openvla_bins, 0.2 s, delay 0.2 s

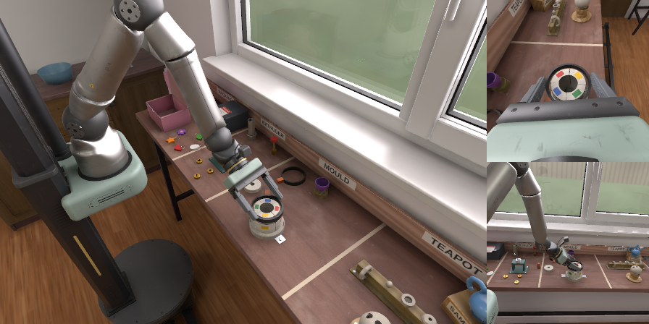R 62 116 806, 59 80 -9, -72 47 -51, 88. Base. Camera 689, -5 -77 -63

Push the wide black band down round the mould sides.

128 131 130 128 128 128 182 128 128 128
